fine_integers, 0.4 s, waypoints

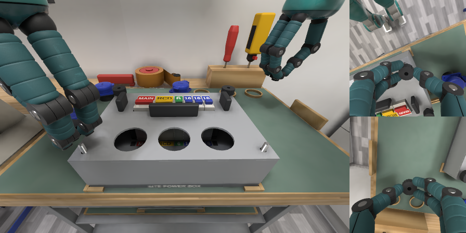R 476 -225 128, 1 0 -100, -23 97 0, 14, tips 0 -16 144, 12 16 146, -12 16 146. L 302 120 124, -2 -3 -100, 45 89 -4, 15, tips 0 16 145, 12 -15 146, -12 -17 146. Base. Head 0 37. Camera 195 0 217, 80 0 -60, 0 -100 0
47647,-22520,12814,-3555,31081,-18,1438,0,-1556,14445,1152,1569,14614,-1151,1616,14588,30184,11956,12431,-7242,-30408,579,1490,0,1605,14475,1151,-1503,14584,-1152,-1688,14639,0,0,0,-15,6476

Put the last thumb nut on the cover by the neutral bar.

42651,-19512,12814,-13870,28024,17,27,0,-700,14139,1151,836,14380,-1152,913,14370,30183,11356,12231,-5164,-30849,709,109,0,637,14092,1151,-931,14400,-1151,-807,14356,-36,-49,2,-24,6455
